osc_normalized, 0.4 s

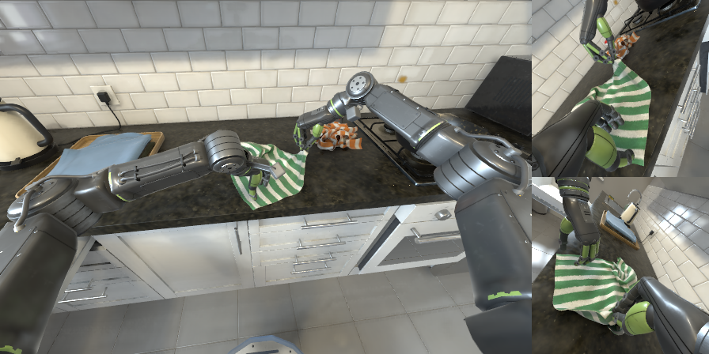R 618 -178 1016, 5 8 -100, 34 94 9, 0, tips 15 40 124, 21 50 126, 4 53 127, -12 47 122, -27 49 109. L 494 -23 958, 1 0 -100, -87 50 -1, 46, tips 15 -17 125, 21 -77 126, 4 -77 126, -13 -77 122, -28 -79 110. Base. Head -5 42. Camera 107 -9 1356, 74 -6 -67, -9 -100 0

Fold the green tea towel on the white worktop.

[0.000, 0.000, 0.000, 0.000, 0.000, 0.000, 0.99, 0.000, 0.000, 0.000, 0.000, 0.000, 0.000, 0.000, 0.000, 0.000, 0.000, 0.000, 0.000, 0.000, 0.000, 0.000, 0.001, 0.001, -0.136, 0.000, 0.000, 0.000, 0.05, 0.000, 0.000, 0.000, 0.000, 0.000, 0.000, 0.000, 0.000, 0.000, 0.000, 0.000, 0.000, 0.000, 0.000, 0.000, 0.000, 0.000, 0.000, 0.000, 0.000]
